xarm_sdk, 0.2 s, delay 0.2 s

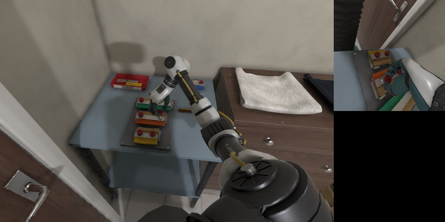R 479 -365 81, 0 0 -100, 12 99 0, 18, tips 16 31 124, 24 63 125, 6 64 125, -10 43 56, -22 42 51. Base. Head -39 44. Camera 70 -57 611, 53 -45 -72, -63 -77 2
arm.set_servo_cartesian([479.0, -364.9, 80.7, 179.8, -0.1, 173.0])
arm.set_gripper_position(158)
arm.move_thumb(15.7, 30.8, 123.6)
arm.move_index(24.0, 63.0, 124.8)
arm.move_middle(6.2, 64.1, 124.6)
arm.move_ring(-10.1, 42.5, 56.1)
arm.move_little(-21.8, 41.7, 50.9)
base.move(0.0, 0.0, 0.0)
head.move(-39.4, 44.2)

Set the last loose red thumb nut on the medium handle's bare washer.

arm.set_servo_cartesian([478.9, -364.2, 79.2, 180.0, -0.2, 176.5])
arm.set_gripper_position(26)
arm.move_thumb(16.0, 47.0, 118.4)
arm.move_index(22.6, 54.9, 121.8)
arm.move_middle(5.9, 54.5, 120.9)
arm.move_ring(-10.5, 42.0, 56.6)
arm.move_little(-21.1, 40.8, 51.6)
head.move(-39.3, 44.2)
